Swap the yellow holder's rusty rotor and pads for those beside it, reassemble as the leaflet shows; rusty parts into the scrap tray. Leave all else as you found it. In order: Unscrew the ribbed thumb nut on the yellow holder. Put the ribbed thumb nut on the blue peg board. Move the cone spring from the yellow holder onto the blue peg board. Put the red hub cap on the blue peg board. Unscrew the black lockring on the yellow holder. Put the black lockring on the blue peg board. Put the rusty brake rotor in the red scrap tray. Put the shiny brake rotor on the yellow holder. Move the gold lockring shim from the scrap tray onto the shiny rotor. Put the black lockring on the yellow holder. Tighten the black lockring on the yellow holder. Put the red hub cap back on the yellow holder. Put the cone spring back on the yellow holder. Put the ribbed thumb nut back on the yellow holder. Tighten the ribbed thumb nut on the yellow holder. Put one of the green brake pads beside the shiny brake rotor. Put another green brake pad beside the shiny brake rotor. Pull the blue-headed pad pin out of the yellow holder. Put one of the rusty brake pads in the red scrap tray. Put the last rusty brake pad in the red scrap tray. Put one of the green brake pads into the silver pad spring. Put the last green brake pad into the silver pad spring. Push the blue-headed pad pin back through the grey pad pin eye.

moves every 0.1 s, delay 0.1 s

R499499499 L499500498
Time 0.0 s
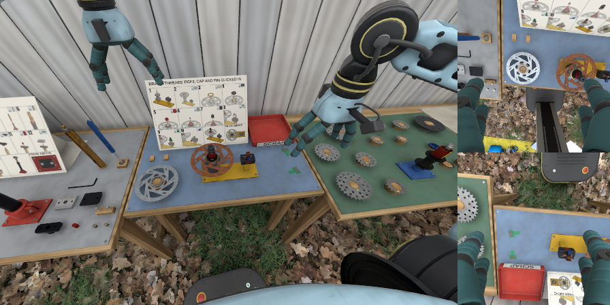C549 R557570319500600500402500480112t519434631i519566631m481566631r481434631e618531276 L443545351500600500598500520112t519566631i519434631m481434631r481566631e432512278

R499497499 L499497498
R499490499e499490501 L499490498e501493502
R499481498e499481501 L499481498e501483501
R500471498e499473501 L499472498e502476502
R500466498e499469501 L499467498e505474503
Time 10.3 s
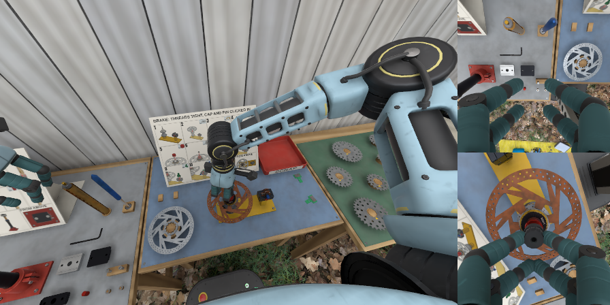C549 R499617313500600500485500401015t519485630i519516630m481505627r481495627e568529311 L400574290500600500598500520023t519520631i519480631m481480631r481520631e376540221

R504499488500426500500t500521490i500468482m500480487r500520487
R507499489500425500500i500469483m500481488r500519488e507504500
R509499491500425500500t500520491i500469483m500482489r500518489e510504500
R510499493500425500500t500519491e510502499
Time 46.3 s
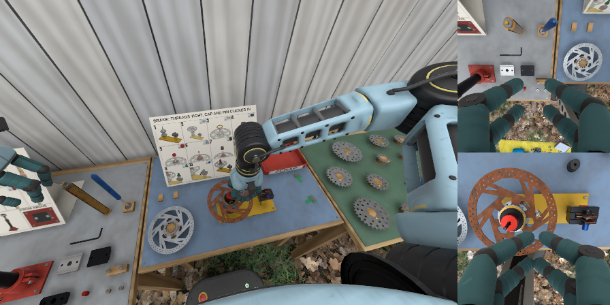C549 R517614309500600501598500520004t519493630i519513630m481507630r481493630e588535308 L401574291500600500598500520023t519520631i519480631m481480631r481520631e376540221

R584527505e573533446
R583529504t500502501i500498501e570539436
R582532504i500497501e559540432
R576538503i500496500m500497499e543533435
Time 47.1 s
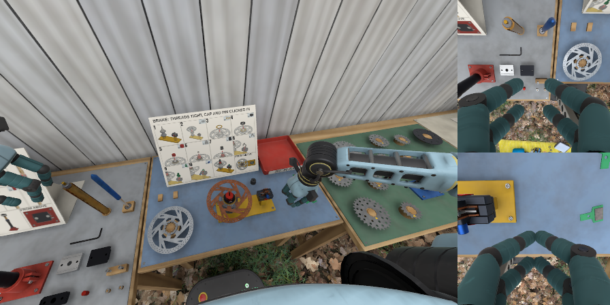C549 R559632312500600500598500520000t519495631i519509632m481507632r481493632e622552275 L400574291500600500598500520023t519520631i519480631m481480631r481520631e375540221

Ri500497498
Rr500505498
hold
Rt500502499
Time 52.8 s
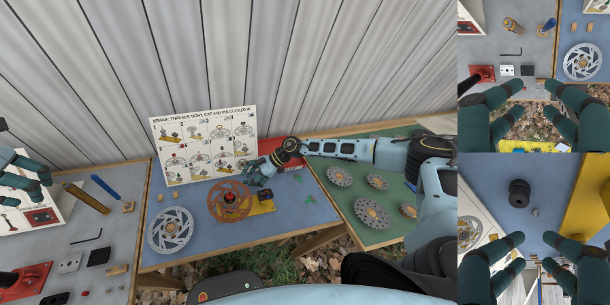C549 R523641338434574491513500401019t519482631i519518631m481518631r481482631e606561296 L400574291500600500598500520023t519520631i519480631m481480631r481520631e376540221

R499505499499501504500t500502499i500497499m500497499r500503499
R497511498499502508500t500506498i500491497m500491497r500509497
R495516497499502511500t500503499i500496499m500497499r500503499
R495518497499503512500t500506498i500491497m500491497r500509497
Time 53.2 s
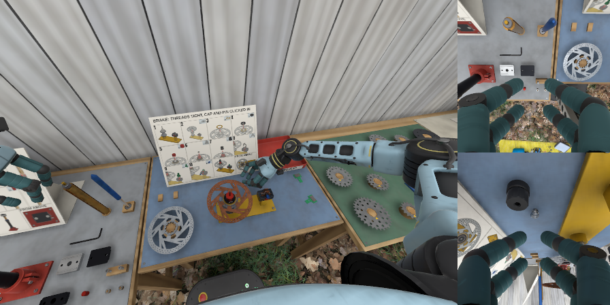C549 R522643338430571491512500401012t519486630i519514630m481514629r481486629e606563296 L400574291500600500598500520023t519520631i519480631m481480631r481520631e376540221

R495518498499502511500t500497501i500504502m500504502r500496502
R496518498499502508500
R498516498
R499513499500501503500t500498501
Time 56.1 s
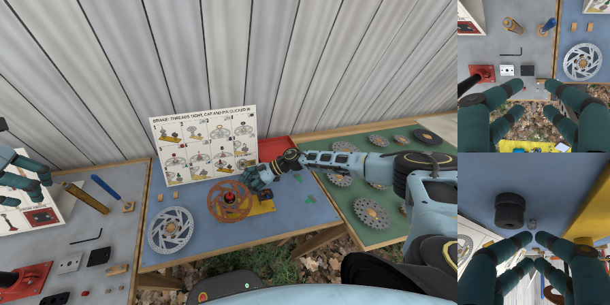C549 R520648338421561493510500400001t518492631i519509631m481508630r481493630e605570294 L400574291500600500598500520023t519520631i519480631m481480631r481520631e376540221

Ri500498499m500498499r500502499
Rt500502499i500497499m500497499r500503499
hold
Rt500503499i500497499m500497499r500504499
hold
Rt500501500i500498499m500498499r500502499
Rt500495499i500503499m500503499r500496499
Rt500490499i500507499m500509499r500491499
Rt500489499i500509499m500510499r500490499
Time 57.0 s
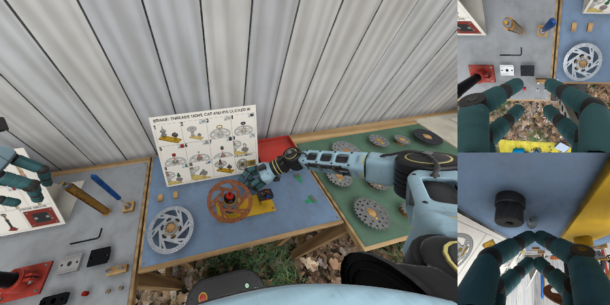C549 R520647338421561492510500400000t518494632i519509631m481507632r481493632e605570294 L400574291500600500598500520023t519520631i519480631m481480631r481520631e376540221

Rt500492500i500507500m500508500r500492500
hold
hold
hold
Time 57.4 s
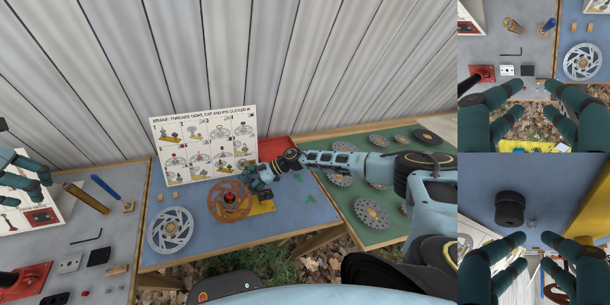C549 R520647338421561492510500400017t518483631i519517631m481517631r481483631e605570294 L400574291500600500598500520023t519520631i519480631m481480631r481520631e376540221

R500503500
R499508500500502500500
R499511500
R499512500
R500509499
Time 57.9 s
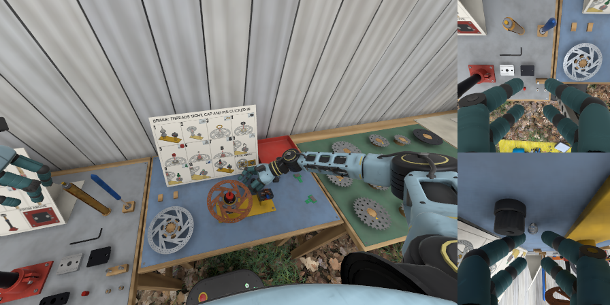C549 R519650338421561494508500400017t518483631i519517631m481517631r481483631e604571294 L400574291500600500598500520023t519520631i519480631m481480631r481520631e376540221

R500505499
R500502499
hold
hold
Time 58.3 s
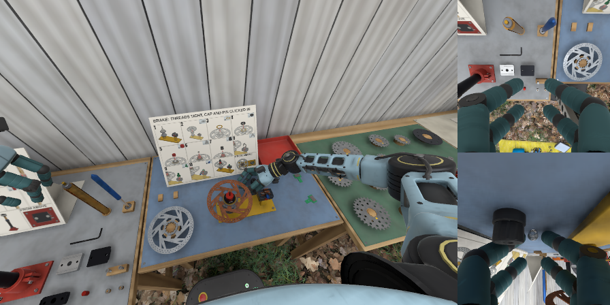C549 R519651338421561494508500400017t518483631i519517631m481517631r481483631e604573295 L400574291500600500598500520023t519520631i519480631m481480631r481520631e376540221

Ri500501501
R500501500
R500499500
Rt500499501
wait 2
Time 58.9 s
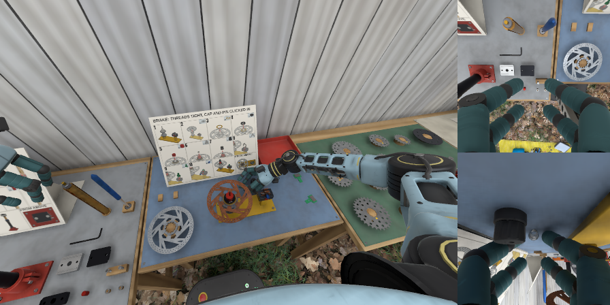C549 R519651338421561494508500400018t518483631i519517631m481517631r481483631e603573295 L400574291500600500598500520023t519520631i519480631m481480631r481520631e376540221

Rt500501500
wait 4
R500500499
hold
hold
Rt500506500i500494500m500495500r500505500
hold
R500500499t500506500m500495500r500505500
Rt500506500i500494500m500495500r500505500
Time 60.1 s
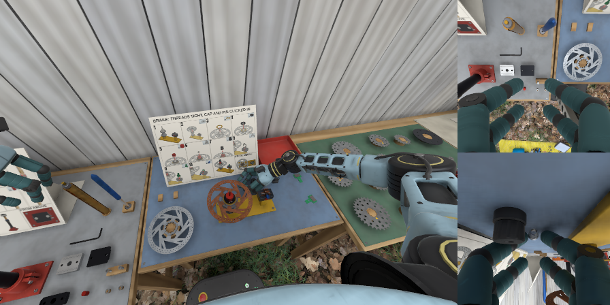C549 R519651338421561494508500400011t518487632i519515632m481514631r481486631e604573295 L400574291500600500598500520023t519520631i519480631m481480631r481520631e376540221

Rt500501499i500498499m500495500r500505500
Rm500495500r500505500
Rt500500499i500499499m500495500r500505500
Rt500502500i500497499m500499500r500501500
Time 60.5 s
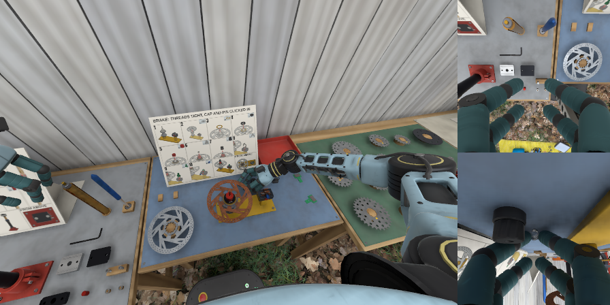C549 R519651338421561494508500400008t518489631i519513632m481509631r481491631e604573295 L400574291500600500598500520023t519520631i519480631m481480631r481520631e376540221

Rt500503500i500496499m500499499r500501499
Rt500503499i500495499m500499499r500501499
hold
hold
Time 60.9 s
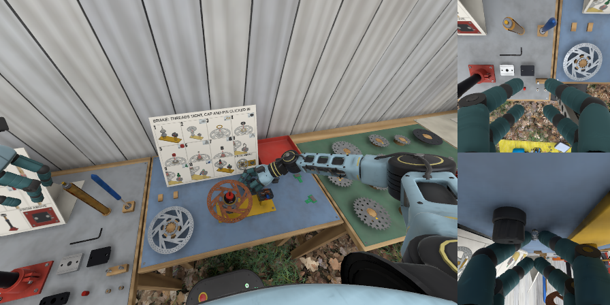C549 R519651338421561494508500400007t518490631i519513632m481507631r481493631e604573295 L400574291500600500598500520023t519520631i519480631m481480631r481520631e376540221

hold
hold
R500499499
R500498499
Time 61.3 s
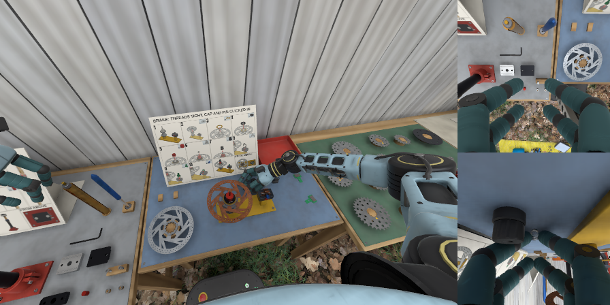C549 R519651338421561494508500400006t518490631i519513632m481507631r481493631e604573295 L400574291500600500598500520023t519520631i519480631m481480631r481520631e376540221

R500496499
R500494500
R501492499
R501492499
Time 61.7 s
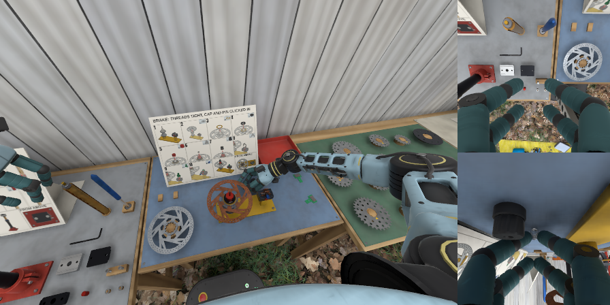C549 R519650338421561494508500400006t518490631i519512632m481507631r481493631e604572295 L400574291500600500598500520023t519520631i519480631m481480631r481520631e376540221

R501494499
hold
hold
hold
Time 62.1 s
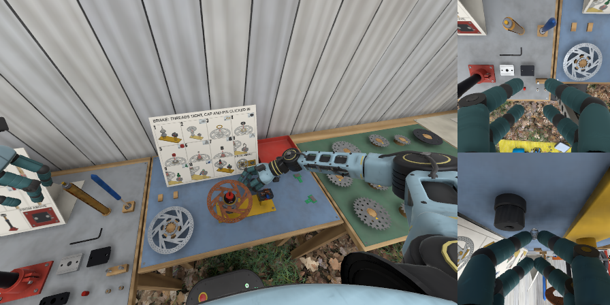C549 R519648338421561494508500400006t518490631i519512632m481507631r481493631e605571294 L400574291500600500598500520023t519520631i519480631m481480631r481520631e376540221

R500493499
R501487499500500499500
R507483500500500496500
R515484501501500493500
R524488502501500489500
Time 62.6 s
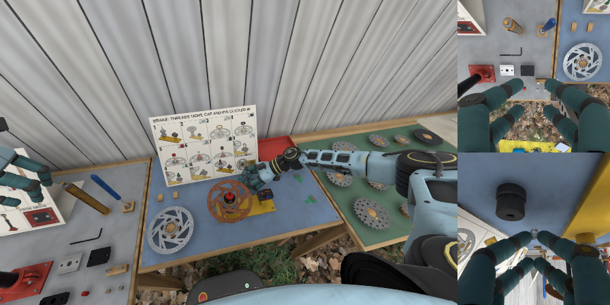C549 R520645338422562494508500400006t518490631i519512632m481507631r481493631e606569294 L400574291500600500598500520023t519520631i519480631m481480631r481520631e376540221

R530493503501500486500
R534497503501500483500
R536499504502500482500
R534502503502500479500
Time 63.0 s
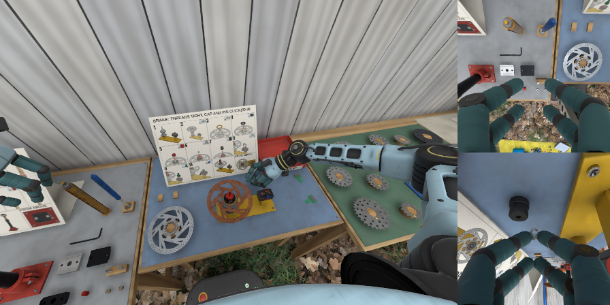C549 R528643339431573495508500400005t518490631i519512632m481507631r481493631e609563293 L400574291500600500598500520023t519520631i519480631m481480631r481520631e376540221

R531504502502500476500
R526506501502500474500t500503500i500496500m500497500r500503500
R522507501502500473500t500503500e489482514
R519509501502499473500t500503501i500496501e485484517
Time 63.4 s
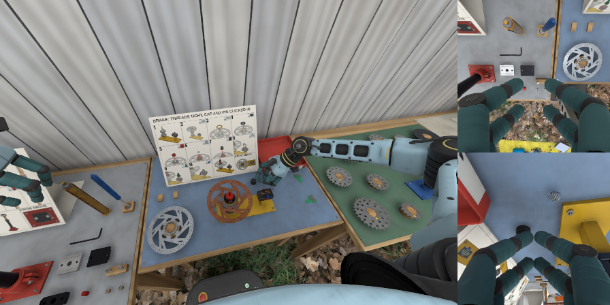C549 R539644340451587496507500400000t518492630i519508631m481507631r481493631e610558293 L400574291500600500598500520023t519520631i519480631m481480631r481520631e376540221

R517510501503500473500t500501500i500498499m500497499r500503499e482487518
R515511500503500473500i500497498m500496498r500504498e482494517
R511510499502500478500t500502499i500496498m500495498r500505498e484499514
hold
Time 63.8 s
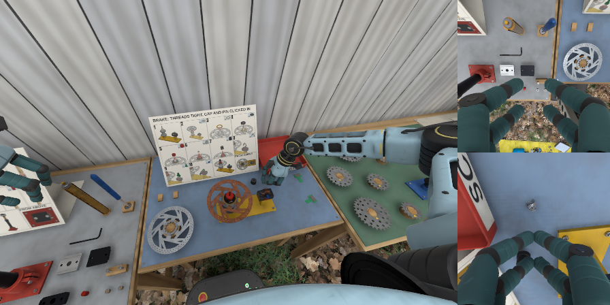C549 R545647340478597498508500400000t518493631i519507631m481507631r481493631e606553297 L400574291500600500598500520023t519520631i519480631m481480631r481520631e376540221

hold
hold
hold
hold
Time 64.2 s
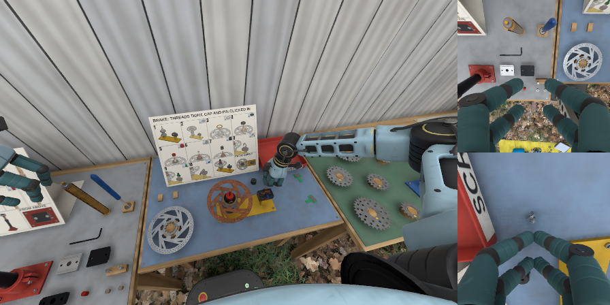C549 R547649340489599499508500400000t518494631i519507631m481506631r481493631e603553300 L400574291500600500598500520023t519520631i519480631m481480631r481520631e376540221

R503500499500493499500t500501499i500497499m500496499r500504499
R506501499501487498500t500497500i500502500m500501500r500499500
R508502498501482497500t500492500i500507500m500508500r500493500
R509502498501480496500t500490500i500510500m500510499r500490499
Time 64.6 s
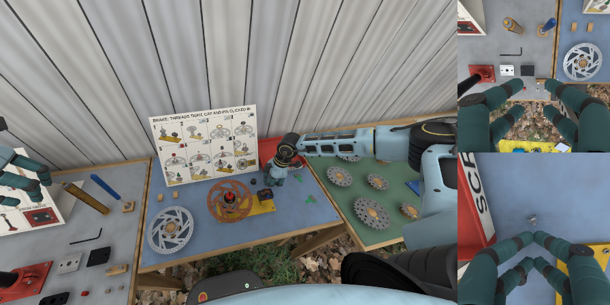C549 R548649340491600499516500401000t518492631i519507631m481507632r481493632e603553300 L400574291500600500598500520023t519520631i519480631m481480631r481520631e376540221

R509502498501479496500
R508503499501480496500m500506500
R507506499501484497500m500503500r500497500
R505510498501488498500
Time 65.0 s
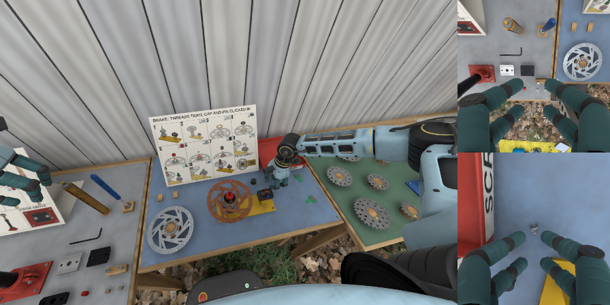C549 R551650339495600498537500407017t518483631i519516631m481516631r481484631e603554300 L400574291500600500598500520023t519520631i519480631m481480631r481520631e376540221

R503511499e498508501
R502510499e499509500
Re499509500
hold
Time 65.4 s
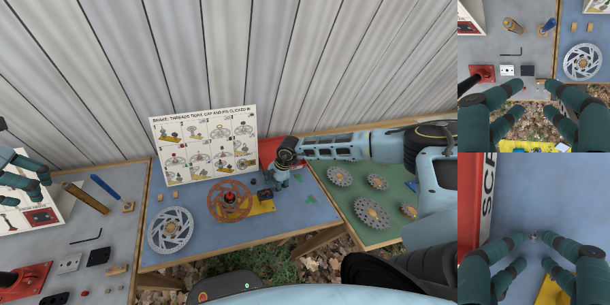C549 R552654339497600498545500411018t518483631i519517631m481517631r481483631e603556300 L400574291500600500598500520023t519520631i519480631m481480631r481520631e376540221

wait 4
R500500499i500501500
hold
Rt501500500
hold
hold
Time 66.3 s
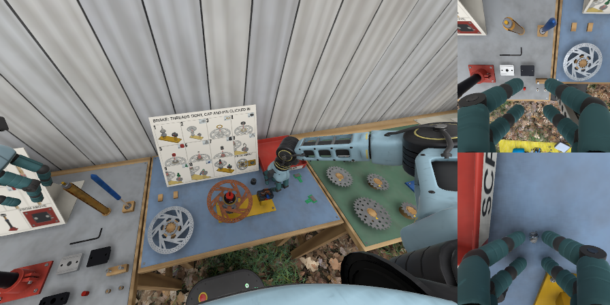C549 R552654339497600498545500411018t519483631i519517631m481517631r481483631e603557300 L400574291500600500598500520023t519520631i519480631m481480631r481520631e376540221

Rt500504500i500496500m500495500r500505500
hold
Rt499504500
Rt500504500i500496500m500495500r500505500
Rt500504500i500496500m500495500r500505500
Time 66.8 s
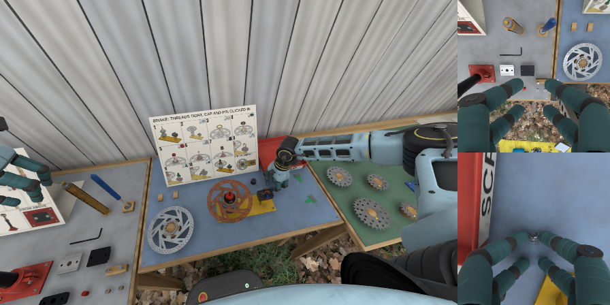C549 R552654339497600498545500411011t519487631i519514631m481513631r481488631e603557300 L400574291500600500598500520023t519520631i519480631m481480631r481520631e376540221

Rt500502500i500498500m500495500
Rt500499500i500501500m500495500r500505500
Rm500495500r500505500
Rt500502499i500498499m500499499r500501499
